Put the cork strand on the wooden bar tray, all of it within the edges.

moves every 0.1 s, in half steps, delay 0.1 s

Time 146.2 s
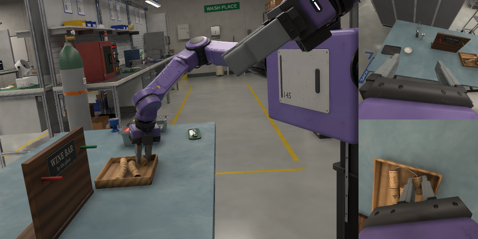C512 R458597538480595523593511536022e518512586 L515509368415552506509503600094e629527348

hold
hold
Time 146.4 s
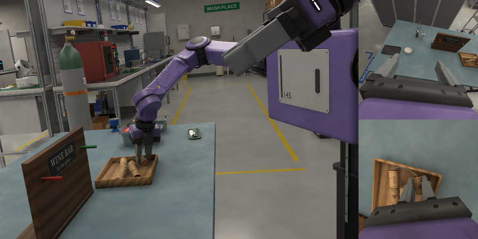C512 R459597538480595523593511536022e518512586 L515509368415552506509503600094e629527348

R500500500500500500510
hold
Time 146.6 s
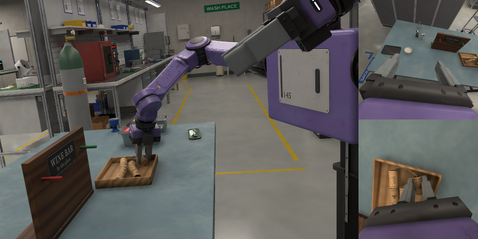C512 R459597538480595523593511536025e518512586 L515509368415552506509503600094e629527348

hold
hold
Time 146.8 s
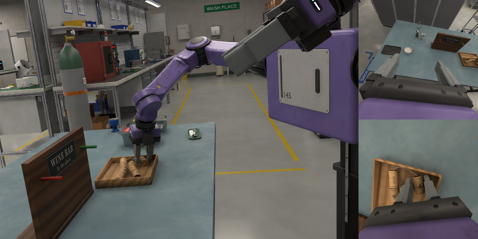C512 R459597538480595523593511536032e518512586 L515509368415552506509503600094e629527348

R500498500
R500490500
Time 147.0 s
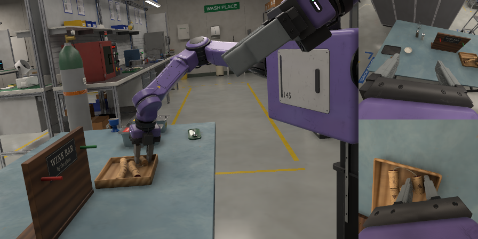C512 R459597538480595523593511536032e518512586 L515509368415552506509503600094e629527348

R500478500
R501454499
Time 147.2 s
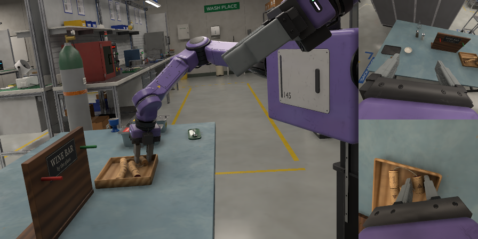C512 R459597538480595523593511536032e518512586 L515509368415552506509503600094e629527348

R503428500500500500507e518490513
R511400499e528488523
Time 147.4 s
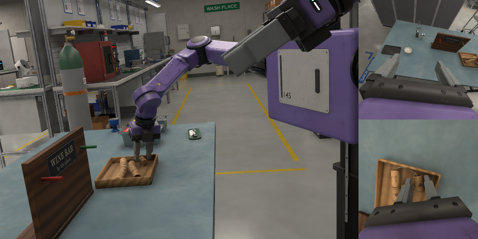C512 R459593538480595523593511536037e518511586 L515509368415552506509503600094e629527348

R524382500500500500523
R545376498
